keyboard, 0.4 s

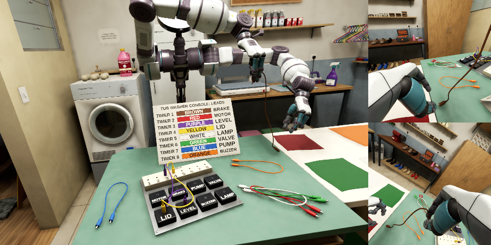R 308 144 908, 3 100 1, 10 1 -99, 0, tips 24 43 153, 26 69 155, 8 56 79. L 495 406 922, -49 87 -6, -11 1 99, 17, tips 21 -32 153, 23 -85 154, 9 -54 93. Base. Camera 536, -2 35 94, 100 7 0

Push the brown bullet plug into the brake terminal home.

R> f18 L> d2 f39 w1
